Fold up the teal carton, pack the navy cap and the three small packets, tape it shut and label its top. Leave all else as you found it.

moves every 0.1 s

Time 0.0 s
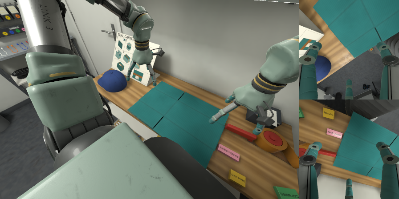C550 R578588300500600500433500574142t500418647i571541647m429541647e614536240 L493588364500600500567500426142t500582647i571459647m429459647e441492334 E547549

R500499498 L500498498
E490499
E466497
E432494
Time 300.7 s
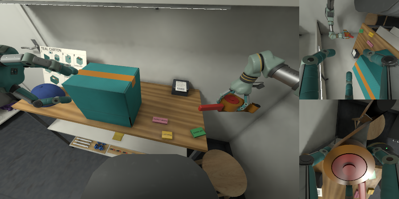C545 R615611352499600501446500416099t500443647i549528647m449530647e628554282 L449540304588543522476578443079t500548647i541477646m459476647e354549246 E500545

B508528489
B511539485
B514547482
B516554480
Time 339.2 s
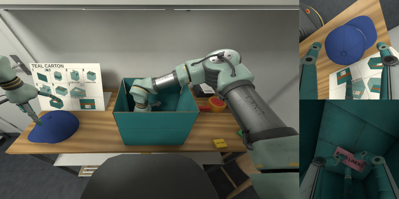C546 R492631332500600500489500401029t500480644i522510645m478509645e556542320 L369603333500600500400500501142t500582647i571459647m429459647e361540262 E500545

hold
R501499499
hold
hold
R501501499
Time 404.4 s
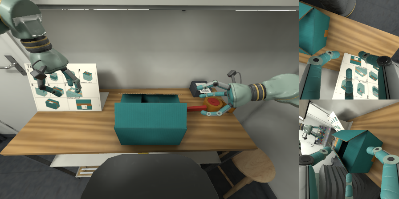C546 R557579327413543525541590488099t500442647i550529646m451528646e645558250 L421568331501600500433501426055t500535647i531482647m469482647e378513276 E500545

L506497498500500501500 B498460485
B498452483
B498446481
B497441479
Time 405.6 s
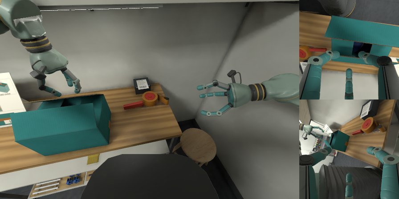C545 R556580327413542525540591488099t500442647i550529646m451528646e638558252 L421567331500600500433500426055t500535647i531482647m469482647e372513275 E500545

B498457483
B498465487
R497498499 B499473491
B500483494
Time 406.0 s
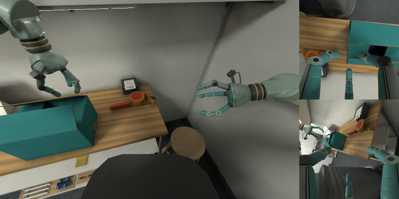C545 R556580327413542525540591488099t500442647i550529646m451528646e640558251 L420567331500600500433500426055t500535647i531482647m469482647e374513275 E500545

B500493497
hold
hold
hold
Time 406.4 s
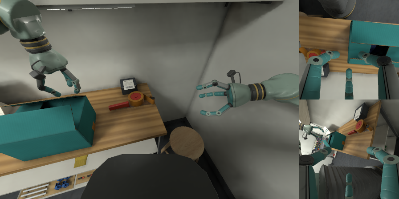C545 R556579327413542525541591488099t500442647i550529646m451528646e643558251 L420568331500600500433500426055t500535647i531482647m469482647e376513276 E500545

hold
hold
hold
hold
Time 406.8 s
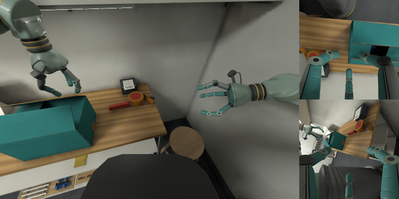C545 R556580327413542525540591488099t500442647i550529646m451528646e642558251 L421568331500600500433500426055t500535647i531482647m469482647e376513276 E500545

hold
L503504501501500500500
L509510505
L519521512503501501500
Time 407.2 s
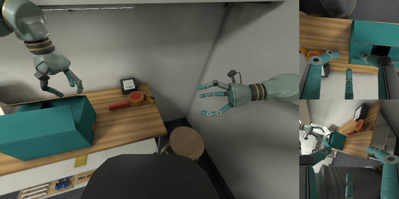C545 R557579327413542525540591488099t500442647i550529646m451528646e643558251 L423570332500600501433500426055t500535647i531482647m469482647e377513277 E500545

L528532519504502501500
L535541525504502501500
L538547530
L539548535501501499500
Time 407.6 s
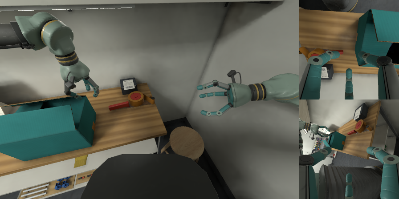C545 R556580327413542525540591488099t500442647i550529646m451528646e642558251 L431580339498600504432502427055t500535647i531482647m469482647e382517287 E500545

L538549539499500499500
L538549541497500498500
L538549542497499498500
L538549542497499499500
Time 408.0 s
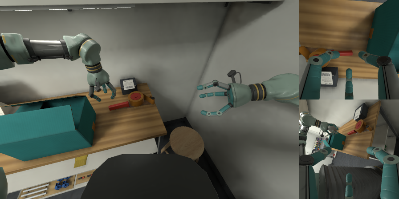C546 R556580327413542525540591488099t500442647i550529646m451528646e642558250 L445598353500600500432500427055t500535647i531482647m469482647e394525302 E500545

L538549541
L536547539500499499500
L534544535
L527535527501499500500
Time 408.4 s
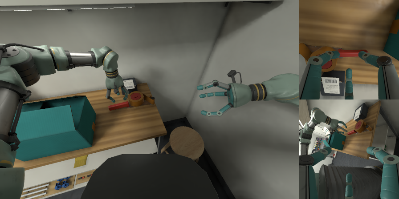C546 R556580327413542525540591488099t500442647i550529646m451528646e642558250 L457613365500600499433499426055t500535647i531482647m469482647e409535313 E500545

L519525519501499500500
L511513511
hold
L501501501
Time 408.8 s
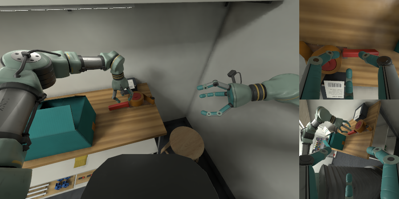C546 R556580327413542525540591488099t500442647i550529646m451528646e642558250 L461618369500600499433500425055t500535647i531482647m469482647e416540317 E500545

hold
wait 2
L499508498
L499518498
L498529498
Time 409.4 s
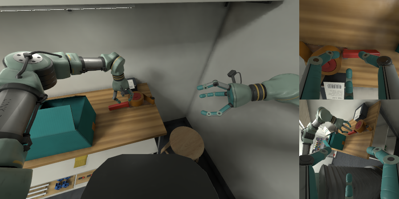C546 R556580327413542525540591488099t500442647i550529646m451528646e642558250 L461620369500600500433500426055t500535647i531482647m469482647e416542317 E500545

L498535499
L499535499e507521504
L499531499
L499523499
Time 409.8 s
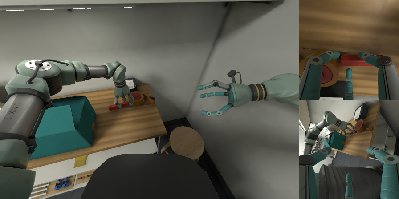C546 R556579327413542525540591488099t500442647i550529646m451528646e642558250 L461631369500600500433500426055t500535647i531482647m469482647e417548318 E500545

L499516498
L499509498
hold
hold
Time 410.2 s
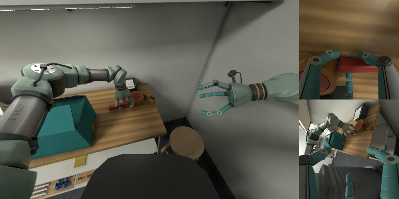C546 R556579327413542525540591488099t500442647i550529646m451528646e642558250 L461635369500600500433500425055t500535647i531482647m469482647e417550318 E500545

Lt500495500i496502500m504502500
Lt500487500i489506500m510506500
Lt500487500i489506500m510506500
Lt500487500i489507500m511506500
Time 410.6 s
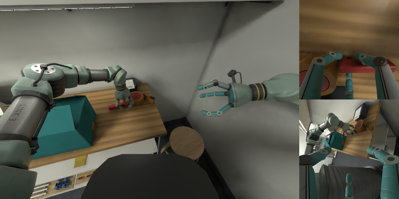C546 R556579327413542525540591488099t500442647i550529646m451528646e642558250 L461635369500600500433500425040t500527647i525485647m475485647e417550318 E500545

Lt500494500i490506500m508505500
Lt500494499i495503499m499500499
Lt500497499m503503499
Lt500484493i483509490m520512490
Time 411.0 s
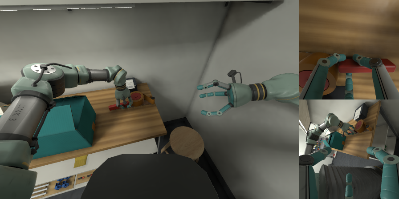C546 R556579327413542525540591488099t500442647i550529646m451528646e642558250 L461635369500600500433500425026t500519647i516491647m478487648e417550318 E500545

Lt500473484i469517477m535521476
Lt500466476i463520466m543526463
Lt500470478i470513473
Lt500473480i474506479m543529461
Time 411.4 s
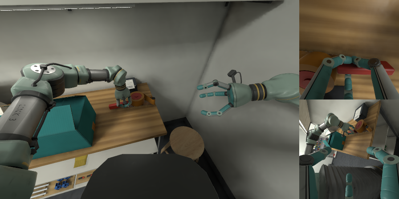C546 R556579327413542525540591488099t500442647i550529646m451528646e642558250 L461635369500600500434500425013t500512644i506504639m481484647e417550318 E500545

L500497498i474506480m541530462
L499490498i474505480m540531463
L499479498i473504480
L498461499m539532462
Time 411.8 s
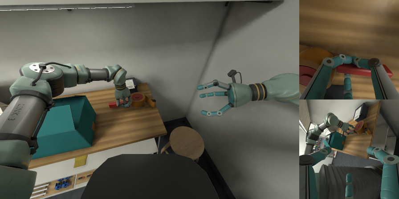C546 R556579327413542525540591488099t500442647i550529646m451528646e642558250 L461633369500600500433500425012t500511643i506504639m483483647e417549318 E500545

L498446499t500474482i473508477m538533462
L501436500t500474482m537534463
L506432501
L515434503m536534463
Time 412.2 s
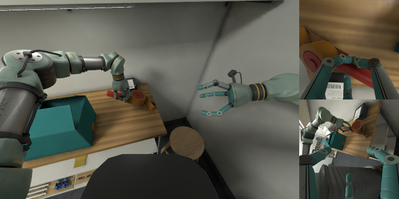C546 R556579326413542525540591488099t500442647i550529646m451528646e642558250 L461619369500600500433499425012t500511643i506505639m484483647e417539317 E500545

L523437506
L526441502
L525444497
L518451490
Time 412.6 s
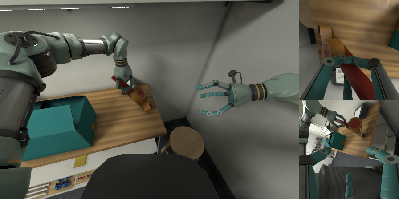C546 R556579327413542525540591488099t500442647i550529646m451528646e642558250 L468598370499600499433499426012t500511643i506505639m483484647e423528316 E500545

L511459488
L505473489
hold
Lt500474481
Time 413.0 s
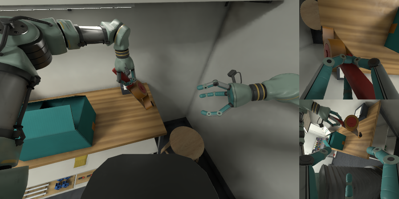C546 R556579327413542525540591488099t500442647i550529646m451528646e642558250 L471588367500600500433499426012t500511643i507505639m483484647e424522315 E500545

hold
L499497499501500499500
hold
hold
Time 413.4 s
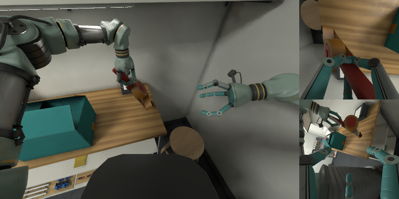C546 R556579327413542525540591488099t500442647i550529646m451528646e642558250 L471588367500600500433499426012t500511643i507505639m483484647e424522314 E500545

L506498494502503497500m536534463
L515500489504507496500
L530502479507514493500
L543503472510520491500
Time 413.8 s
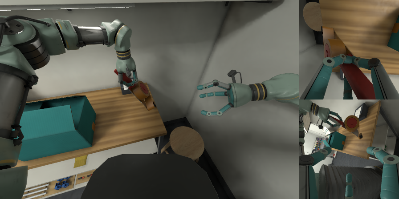C546 R556579327413542525540591488099t500442647i550529646m451528646e642558250 L474588366502600502430503428012t500511643i506505639m483484647e423522314 E500545

R498498498 L550498470512525492500
L551491473513529495500
L545479481513530501500
R498499499 L538469489514531506500m535534463
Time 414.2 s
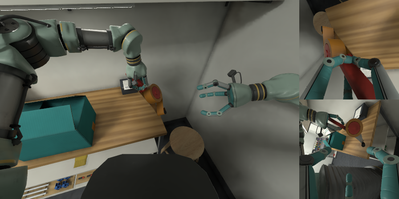C546 R556579326413542525540591488099t500442647i550529646m451528646e642558250 L491588357510599513412515454012t500511643i507505639m483484647e424521314 E500545

R497499499 L532461496515530511500
L528457500515530513500
L526455501515530514500
R497498498 L526453502515530515500
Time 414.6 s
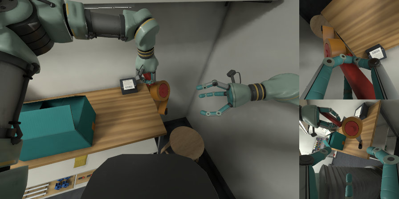C546 R555579327413542525540591488099t500442647i550529646m451528646e642558250 L501576357504596527401508487012t500511643i507505639m483484647e434511311 E500545

L528453501515530515500t501474481m534535463
R497498499500499500500 L530452500515530515500
L533450500515530515500
R497498499 L535450499514530516500
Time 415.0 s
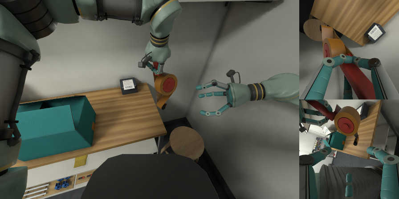C546 R555579327413542525540591488099t500442647i550529646m451528646e642558251 L510561358499591541403490520012t500511643i507505639m483484647e445501306 E500545

L536450498514529516500
L535452497513527515500t501474481m534536464
L529460497511522512500
L521470498508516508500
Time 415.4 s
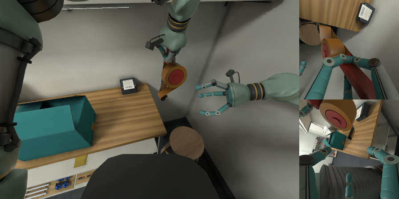C546 R555579327413542525540591488099t500442647i550529646m451528646e641558251 L521547358499584554416470545012t500511643i507505639m483484647e456494299 E500545

L511482498505510505500
L504490499502505502500
hold
Lt501474481m533537464
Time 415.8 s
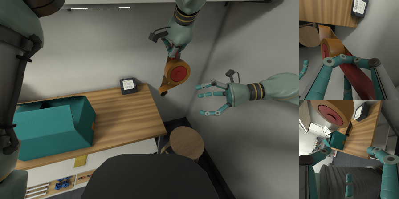C546 R554579327413542525540591488099t500442647i550529646m451528646e641558252 L524543358500582558421464550012t500511643i507505639m483484647e458492297 E500545

Lt501473481
Lt501473481
Lt501473481m533537465
Lt501473481
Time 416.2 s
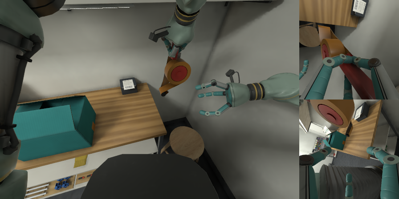C546 R554579327413542525540591488099t500442647i550529646m451528646e641558252 L524543358500582558421464550012t500511643i506505639m483485647e459492297 E500545

L498497498t501473481
R498498499 L497497498t501473481
Lt502473481m533537465
Lt502473481
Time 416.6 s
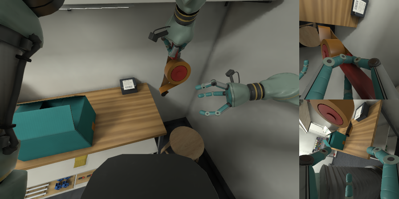C546 R554579327413542525540591488099t500442647i550529646m451528646e641558252 L524543358500582557421464550012t500511643i506505639m483485647e458492297 E500545

R498499498 Lt502473481m532537465
Lt502473481
Lt502473481
Lt502473481
Lt502473481 B499502500
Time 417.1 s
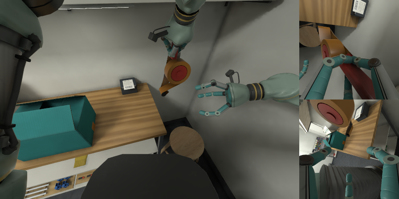C546 R554579327413542525540591488099t500442647i550529646m451528646e641558252 L524543358500582558421464550012t500511643i506505639m482485647e458492297 E500545

Lt502473481m532537465 B495509499
Lt502473481 B489519497
Lt502473481 B483530496
Lt502473481 B479539496
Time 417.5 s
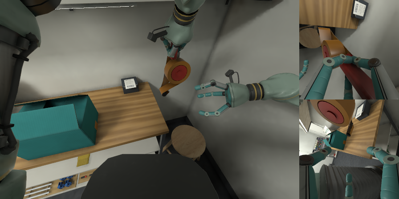C546 R553580326412542524540591488099t500442647i550529646m451528646e637558249 L523543358499582557421464550012t500511643i506505639m482486647e453492295 E500545

Lt502473481 B475547495
Lt502473481 B471552494
Lt502473481 B469556493
Lt502473481 B468558493
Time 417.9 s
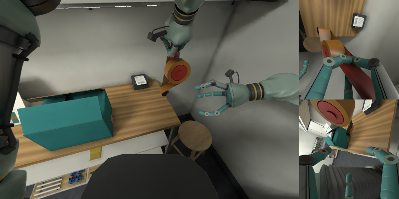C546 R554579326413542525540591488099t500442647i550529646m451528646e641558251 L523542358500582557421465550012t500511643i506505639m482486647e458492297 E500545

Lt502473481m532537465 B468558492
Lt502473480 B469557493
L499498498t502473480 B471553494
Lt502473480 B473548495
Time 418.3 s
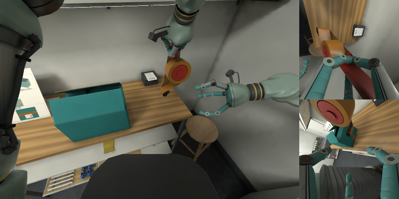C545 R554579327413542525540591488099t500442647i550529646m451528646e639559250 L524542358500582558421464550012t500511643i506505639m481486647e456492296 E500545

Lt502473480 B477541495
Lt502473480 B482533496
Lt502473480 B487523497
R502499501500500500500 Lt502473480 B493513498
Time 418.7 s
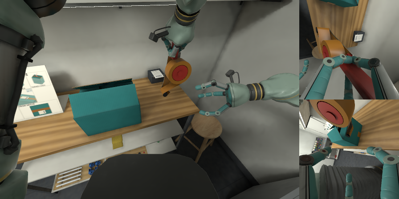C545 R555579327413542525541591488099t500442647i550529646m451528646e643559252 L525543359500582558421465550012t500511643i506505639m481486647e460492298 E500545

R502499500 Lt502473480
Lt502473480
Lt502473480
Lt502473480
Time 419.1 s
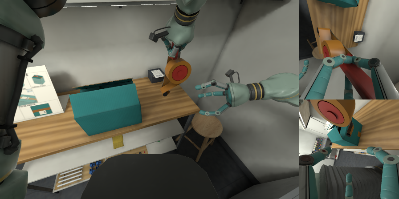C546 R554580327413542525540591488099t500442647i550529646m451528646e641558251 L524543358500582557421464551012t500511643i506505639m481486647e458492297 E500545

Lt502473480
Lt502473480
Lt502473480
Lt502473480
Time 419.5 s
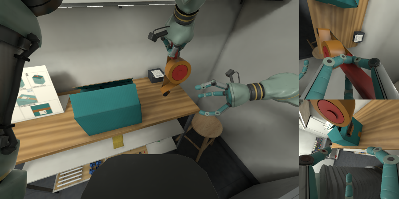C545 R554579326413542525541591488099t500442647i550529646m451528646e642558252 L524542358500582558421464550012t500511643i506505639m481487647e458492297 E500545

Lt502473480
Lt502473480
Lt502473480
Lt502473480
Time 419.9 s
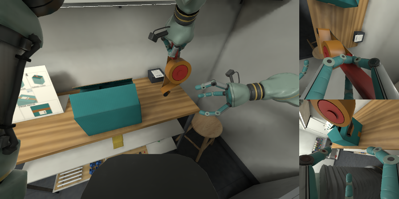C546 R554579327413542525540591488099t500442647i550529646m451528646e641558251 L524543358500582557421464550012t500511643i506505639m481487647e458492297 E500545

Lt502473480
R498498499t500499500m499501500 Lt502473480
R492498499 L498498499t502473480
R482497499500499500500t500498500i502501500m498501500 Lt502473480
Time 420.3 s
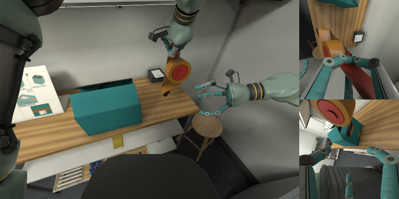C546 R554579327413542525540591488099t500442647i550529646m450529646e641558252 L524543358500582557421464550012t500511643i506505639m481487647e458492297 E500545

R462495500499497500500 L496498501t502473480
R444494501499496501500t500498500i502501500m498501500 L493498502t502473480
R429492502498495501500 L490498504t502473480
R420492502498495501500t500498500i502501500m498501500 L488498506t502473480
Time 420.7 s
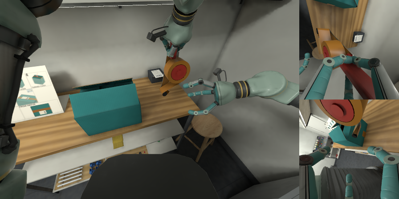C546 R540578327412542521540591489104t500440647i552530647m448530646e638560263 L522543359500582557421464550012t500511643i506505639m481487647e457492298 E500545

R417491502499496501500e465499566 L487497507t502473480
R415491502499497501500t500498500i502501500m498501500 L486497508t502473480
R415490503i502501500m498501500 L485497509t502473480
R415490504501500500500t500498500i502501500m498501500 L485498509t502473480
